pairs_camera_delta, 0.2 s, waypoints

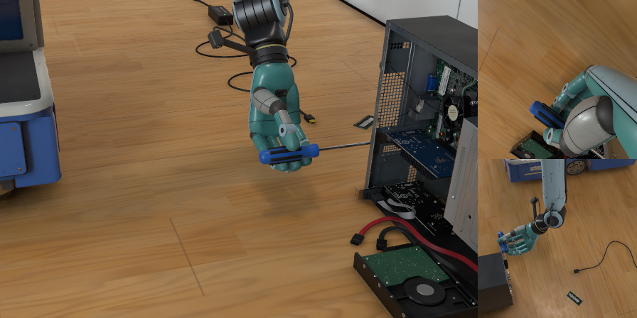R 77 -11 1038, 34 62 -70, -17 78 61, 19, tips 18 38 148, 26 75 149, 5 74 149, -15 72 145, -33 71 130. Camera 573, 3 -88 -47

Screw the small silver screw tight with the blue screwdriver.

position x=+1 y=-1 z=+0 grip=-15 thumb thumb_x=+0 thumb_y=+16 thumb_z=-5 index index_x=-1 index_y=-9 index_z=-3 middle middle_x=+0 middle_y=-6 middle_z=-3 ring ring_x=+1 ring_y=-2 ring_z=-1 little little_x=+0 little_y=+0 little_z=+0
